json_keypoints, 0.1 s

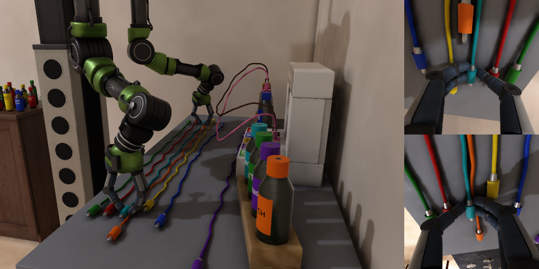R 224 -432 18, 6 -11 -99, 99 -9 7, 13, tips 0 -19 145, 12 12 147, -12 12 146. L 298 391 18, 8 10 -99, -99 10 -7, 11, tips 0 16 144, 12 -11 146, -12 -14 146. Base. Camera 483 -1061 396, -13 95 -29, 99 13 0
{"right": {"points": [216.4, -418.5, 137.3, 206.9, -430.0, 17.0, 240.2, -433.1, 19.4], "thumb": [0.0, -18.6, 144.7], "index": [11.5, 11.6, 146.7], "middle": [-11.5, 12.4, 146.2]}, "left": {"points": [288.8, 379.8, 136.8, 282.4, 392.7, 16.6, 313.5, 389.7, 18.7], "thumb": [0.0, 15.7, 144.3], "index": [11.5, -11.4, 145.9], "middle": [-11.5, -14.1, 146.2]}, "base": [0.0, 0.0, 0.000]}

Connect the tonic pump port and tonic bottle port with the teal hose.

{"right": {"points": [213.2, -414.6, 151.8, 213.6, -427.4, 32.0, 233.4, -429.3, 34.0], "thumb": [0.0, -8.6, 140.9], "index": [11.5, 2.5, 143.0], "middle": [-11.5, 4.4, 143.4]}, "left": {"points": [285.2, 376.0, 152.9, 287.9, 388.4, 33.1, 307.7, 386.5, 35.0], "thumb": [0.0, 6.9, 141.2], "index": [11.5, -5.4, 143.6], "middle": [-11.5, -6.3, 143.6]}, "base": [-0.1, 0.0, 0.000]}
